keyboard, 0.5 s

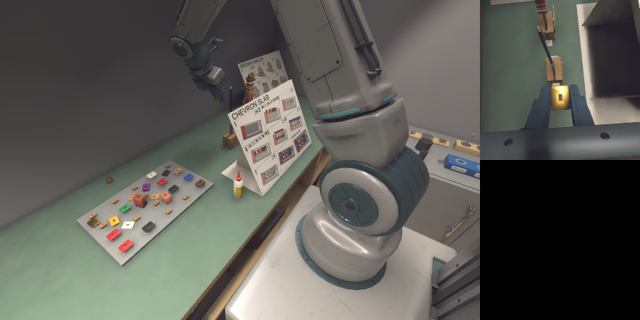R -69 297 734, 32 85 42, 80 0 -61, 22. Base. Camera 562, 1 62 78, 100 -1 0

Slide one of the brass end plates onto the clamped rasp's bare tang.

> d24 r27 w56 e1 x10
